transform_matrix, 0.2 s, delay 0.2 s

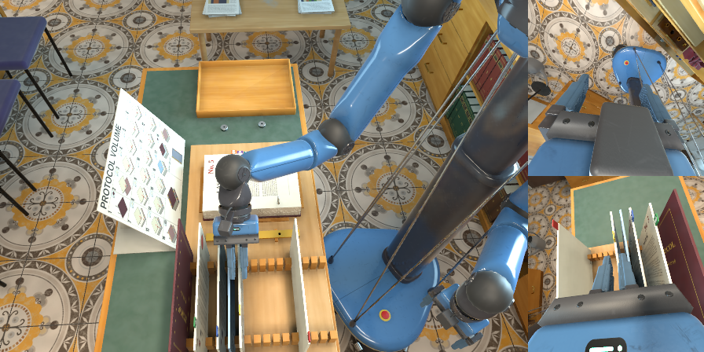R 640 -14 268, 30 63 -72, 90 -43 0, 15. L 269 281 167, 0 0 -100, 0 -100 0, 94. Base. Camera 743 282 1105, -27 -49 -83, -88 48 1
right matrix: 0.309 0.904 0.296 0.640 0.649 -0.428 0.629 -0.014 0.695 -0.002 -0.719 0.268; gripper: 0.015
left matrix: 1.000 0.001 0.001 0.269 0.001 -1.000 0.000 0.281 0.001 0.000 -1.000 0.167; gripper: 0.094
base: 0.000 0.000 0.000

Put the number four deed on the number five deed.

right matrix: 0.335 0.904 0.265 0.640 0.705 -0.428 0.566 -0.015 0.625 -0.003 -0.780 0.237
left matrix: 1.000 0.001 0.001 0.269 0.001 -1.000 -0.001 0.281 0.001 0.001 -1.000 0.167
